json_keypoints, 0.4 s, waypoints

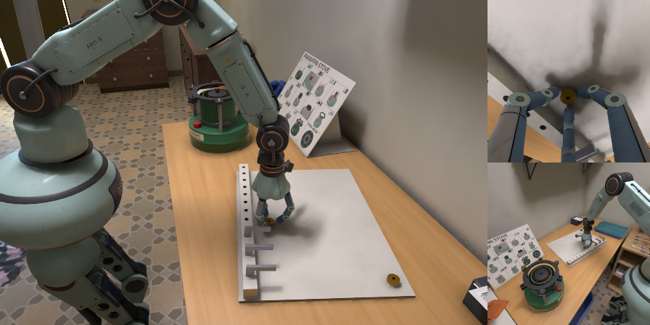R 482 -186 32, 0 0 -100, 17 -99 0, 35, tips 0 -26 147, 22 12 147, -22 13 146. Base. Camera 239 -846 644, 21 82 -53, 97 -26 -1
{"arm": {"points": [481.7, -185.5, 152.4, 477.2, -158.2, 32.4, 486.6, -212.8, 32.4], "thumb": [0.0, -25.8, 146.6], "index": [22.1, 12.3, 146.7], "middle": [-22.4, 13.2, 146.4]}, "base": [0.0, 0.0, 0.000]}

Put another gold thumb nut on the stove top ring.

{"arm": {"points": [481.1, -185.4, 142.9, 476.9, -158.1, 22.9, 486.3, -212.9, 23.0], "thumb": [0.0, -26.0, 146.7], "index": [22.3, 12.5, 146.8], "middle": [-22.4, 13.5, 146.6]}, "base": [0.0, -0.1, 0.000]}
